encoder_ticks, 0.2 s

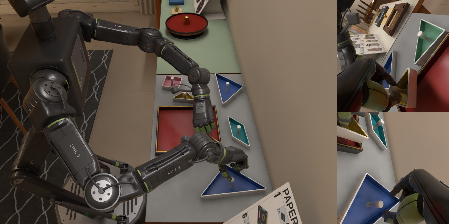R joints 50 52 -48 88 57 -55 -18, 597 -333 77, 23 -28 -93, 78 63 0, 17, tips 15 24 124, 15 69 126, 6 43 74, -10 40 66, -22 39 60. L joints 74 2 -84 61 103 -46 -67, 529 -168 84, 27 -22 -94, 29 95 -14, 3, tips 15 -34 125, 16 -60 125, 6 -45 63, -10 -43 56, -22 -42 51. Torso joints 428. Base. Camera 369 -861 912, 3 71 -70, 100 -7 -3
2612,2643,1500,3047,2692,1420,1841,17,15,24,124,15,69,126,6,43,74,-10,40,66,-22,39,60,2891,2072,1092,2737,3222,1524,1288,3,15,-34,125,16,-60,125,6,-45,63,-10,-43,56,-22,-42,51,428,0,0,2048

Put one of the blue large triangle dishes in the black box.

2611,2643,1500,3046,2692,1421,1840,16,15,25,124,16,68,125,6,43,74,-10,40,65,-21,39,60,2887,2071,1091,2737,3219,1528,1287,0,16,-43,122,17,-53,123,6,-45,63,-10,-43,55,-21,-42,51,428,0,0,2048
